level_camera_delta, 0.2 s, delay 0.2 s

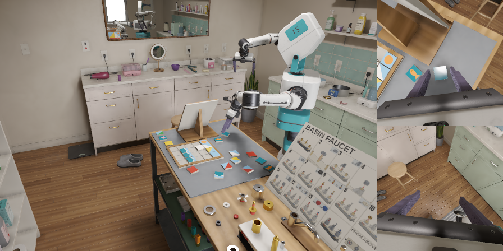R 435 513 1971, 19 87 46, 93 0 -38, 128. L 256 796 1541, -27 95 15, 49 0 87, 64. Base. Camera 850, 0 45 89, 100 -1 0

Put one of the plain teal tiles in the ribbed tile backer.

R500501500 L500504500500500500500 B500500500
